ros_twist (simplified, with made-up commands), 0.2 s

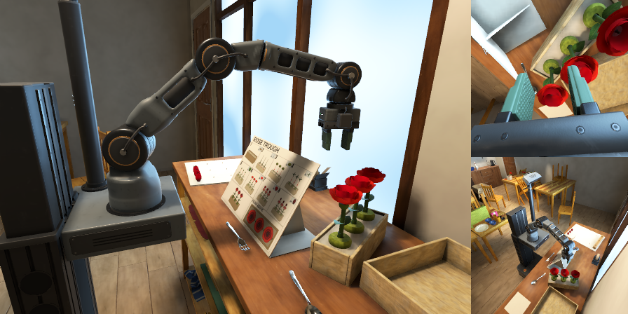R 609 -141 312, 1 0 -100, 96 -28 1, 45. Base. Camera 86 -757 500, 32 90 -28, 94 -34 0

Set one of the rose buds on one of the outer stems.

twist: {linear: {x: -0.116, y: 0.254, z: 0.060}, angular: {x: -0.02, y: 0.02, z: 0.04}}
gripper: {position: 0.045}
cmd_vel: {linear: {x: 0.000, y: 0.000}, angular: {z: 0.00}}
